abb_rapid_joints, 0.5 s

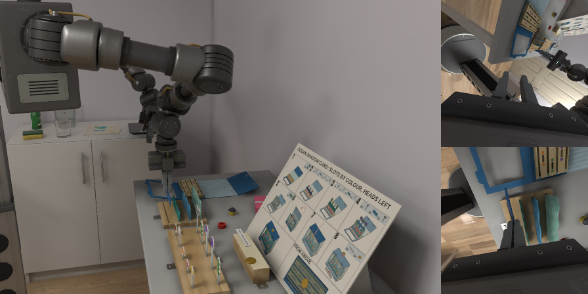R joints 81 22 -121 118 -62 -23 107, 371 -174 79, 0 1 -100, 97 -24 0, 2. L joints 82 43 -125 90 -21 43 -40, 443 187 143, -31 -77 -56, 3 -60 80, 25. Torso joints 875. Base. Camera -69 -1323 602, 46 84 -30, 88 -48 1
T_ROB_R: MoveAbsJ [81.4,22.2,-121.2,118.2,-61.9,-22.9,106.6], vmax, fine, tool0;
T_ROB_R: g_MoveTo 1.6;
T_ROB_L: MoveAbsJ [81.8,42.9,-125.1,90.5,-20.7,43.3,-40.3], vmax, fine, tool0;
T_ROB_L: g_MoveTo 24.6;
Set_torso [874.8];
Set_base [0.0,0.0,0.0];

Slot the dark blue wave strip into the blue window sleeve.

T_ROB_R: MoveAbsJ [81.9,7.9,-117.1,98.3,-62.7,-11.9,103.5], vmax, fine, tool0;
T_ROB_R: g_MoveTo 0.0;
T_ROB_L: MoveAbsJ [81.8,43.0,-125.1,90.5,-20.8,43.4,-40.3], vmax, fine, tool0;
Set_base [0.1,0.0,0.0];
